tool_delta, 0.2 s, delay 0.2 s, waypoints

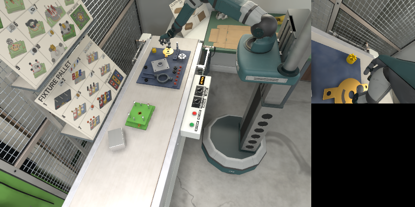R -50 1027 1331, -3 100 -2, -70 -1 72, 21, tips 17 22 106, 17 72 108, 6 44 74. Base. Camera 1077, -10 79 60, 99 12 0

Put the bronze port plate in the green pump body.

R514486500499481472493t500503500i501494499m500500498
